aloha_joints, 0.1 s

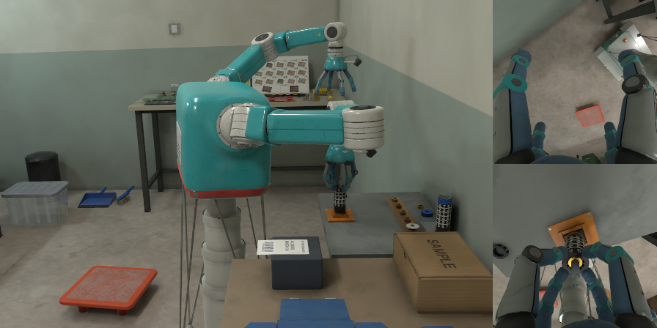R joints 78 69 -69 138 -88 86 74, 319 -226 95, 0 -1 -100, -98 -18 0, 29, tips 0 -21 122, 22 0 122, 0 22 122, -21 0 122. L joints 112 66 -85 86 -65 99 -46, 489 275 295, 0 0 -100, 0 -100 0, 126, tips 0 73 123, 73 0 123, 0 -73 123, -73 0 123. Torso joints 374. Base. Camera -206 -1588 583, 18 95 -28, 98 -19 -4
[1.963, 1.152, -1.484, 1.506, -1.129, 1.720, -0.794, 1.00, 0.000, 0.073, 0.123, 0.073, 0.000, 0.123, 0.000, -0.073, 0.123, -0.073, 0.000, 0.123, 1.361, 1.213, -1.202, 2.400, -1.532, 1.504, 1.293, 0.23, 0.000, -0.021, 0.122, 0.022, 0.000, 0.122, 0.000, 0.022, 0.122, -0.021, 0.000, 0.122, 0.374, 0.000, 0.000, 0.000]

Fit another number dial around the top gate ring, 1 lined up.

[1.963, 1.152, -1.484, 1.506, -1.129, 1.720, -0.794, 1.00, 0.000, 0.073, 0.123, 0.073, 0.000, 0.123, 0.000, -0.073, 0.123, -0.073, 0.000, 0.123, 1.358, 1.209, -1.204, 2.402, -1.537, 1.503, 1.298, 0.11, 0.000, -0.015, 0.120, 0.013, 0.000, 0.119, 0.000, 0.013, 0.119, -0.013, 0.000, 0.119, 0.374, 0.000, 0.000, 0.000]
